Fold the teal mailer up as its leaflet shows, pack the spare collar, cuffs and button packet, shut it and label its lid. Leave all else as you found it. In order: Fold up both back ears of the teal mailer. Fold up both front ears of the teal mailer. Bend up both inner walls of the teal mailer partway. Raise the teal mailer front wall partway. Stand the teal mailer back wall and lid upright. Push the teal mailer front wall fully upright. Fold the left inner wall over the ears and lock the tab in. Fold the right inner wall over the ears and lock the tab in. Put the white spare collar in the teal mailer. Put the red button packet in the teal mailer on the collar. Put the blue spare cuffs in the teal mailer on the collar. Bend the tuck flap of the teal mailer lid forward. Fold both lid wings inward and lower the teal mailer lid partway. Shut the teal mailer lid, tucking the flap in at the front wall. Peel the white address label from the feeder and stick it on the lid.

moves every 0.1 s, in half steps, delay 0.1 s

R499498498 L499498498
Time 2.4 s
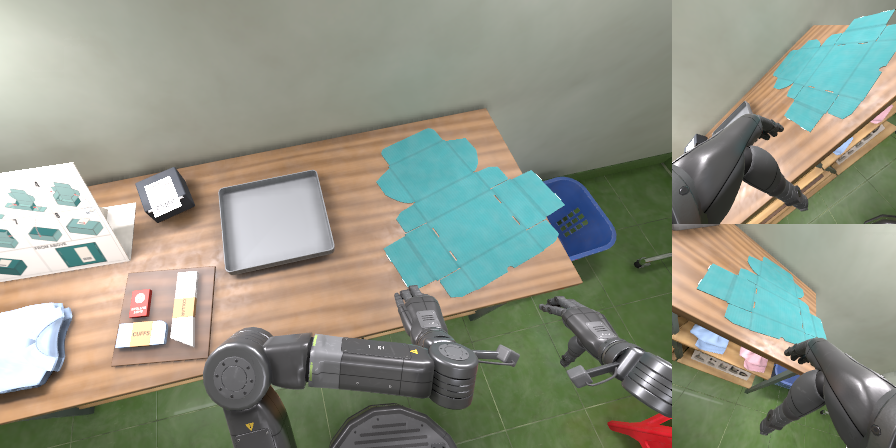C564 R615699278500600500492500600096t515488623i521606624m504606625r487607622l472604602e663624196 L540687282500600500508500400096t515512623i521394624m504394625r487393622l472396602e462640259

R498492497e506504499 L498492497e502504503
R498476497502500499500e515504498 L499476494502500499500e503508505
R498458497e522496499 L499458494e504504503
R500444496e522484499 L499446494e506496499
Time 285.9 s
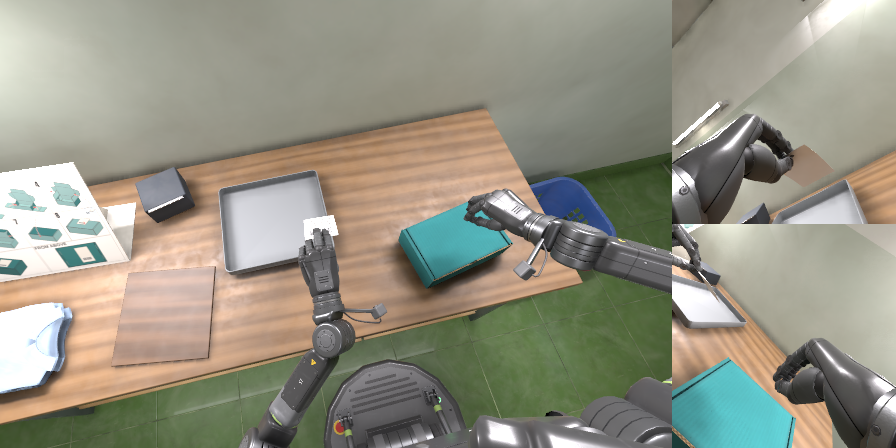C564 R574680340475591532443460572000t515542624i523551625m507551625r490541561l478540555e669635272 L492680329481545587510589456000t515459624i523449625m506448625r490457556l478458551e459717221

L537496497e537508521
hold
hold
hold
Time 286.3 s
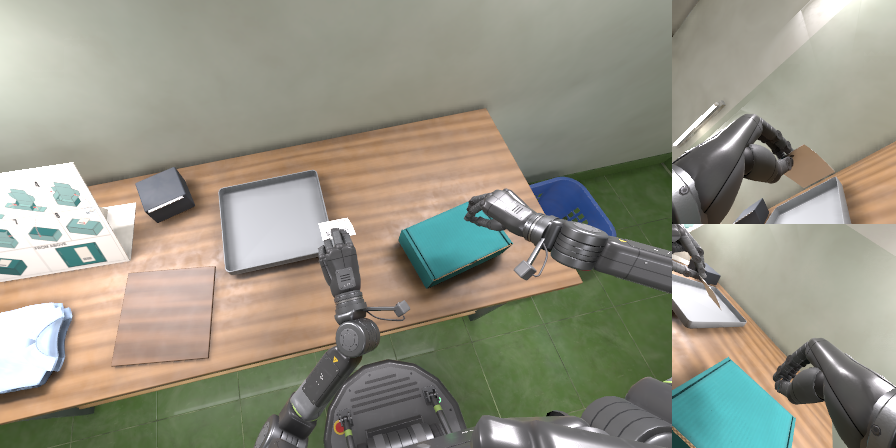C564 R574680340475591532443459572000t515542624i523551625m507551625r490541561l478540555e669635272 L497680329480547586511588454000t515459624i523449625m506448625r490457556l478458551e464718224

hold
hold
L497502502
L496504500
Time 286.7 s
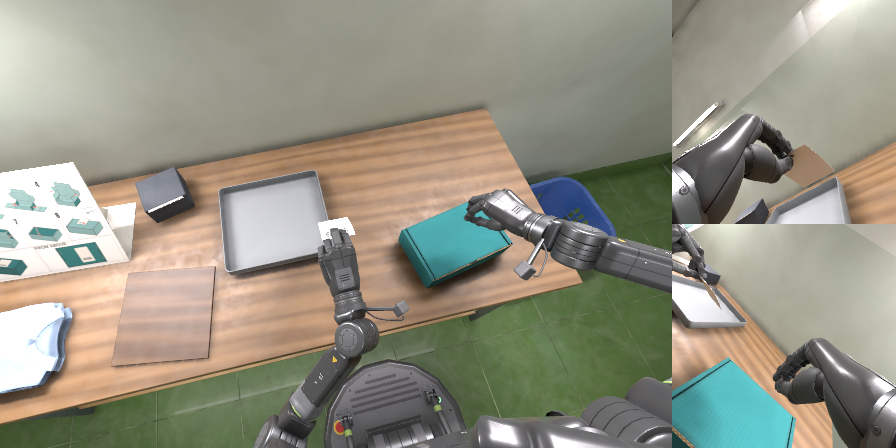C564 R574680340475591532443459572000t515542624i523551625m507551625r490541561l478540555e669635272 L497680329480547586511588454000t515459624i523449625m506448625r490457556l478458551e464718224

hold
L497500499
hold
hold
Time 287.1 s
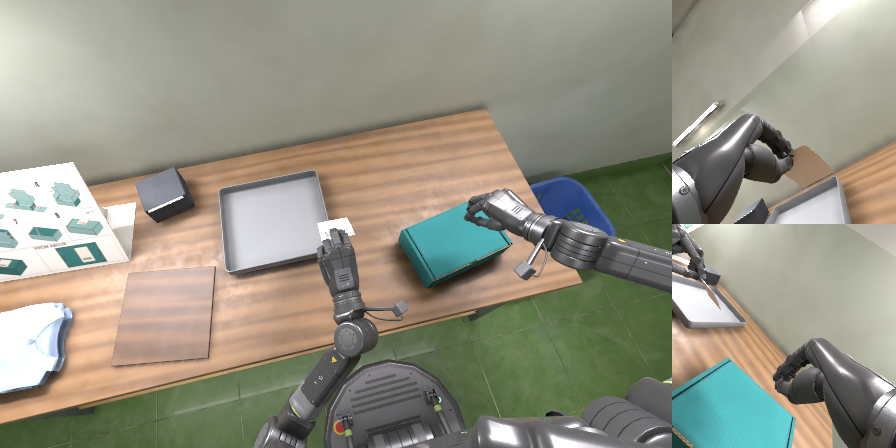C564 R574680340475591532443459572000t515542624i523551625m507551625r490541561l478540555e669635272 L497680329480547586511588454000t515459624i523449625m506448625r490457556l478458551e464718224

B499498501
B497491503
B495481506
B492471510
B489462513
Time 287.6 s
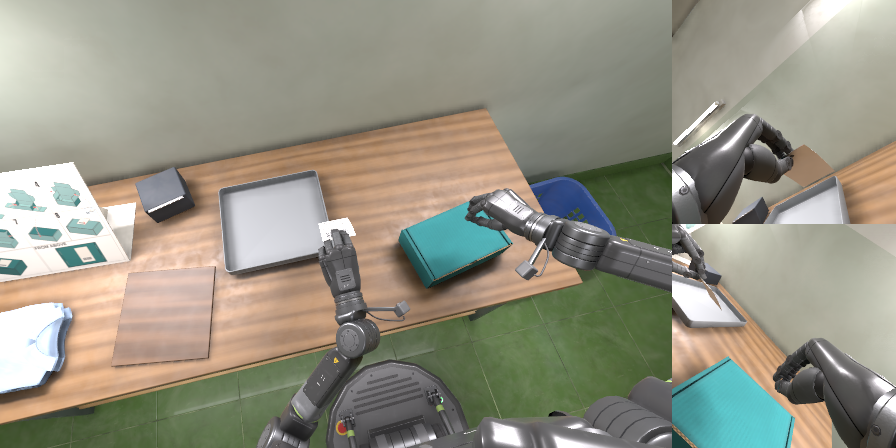C564 R577680340475592532442460571000t515542624i523551625m507551625r490541561l478540555e675635273 L499681328479547586512588454000t515459624i523449625m506448625r490457556l478458551e471718222

B486454515
B485447517
B484442519
B483438521
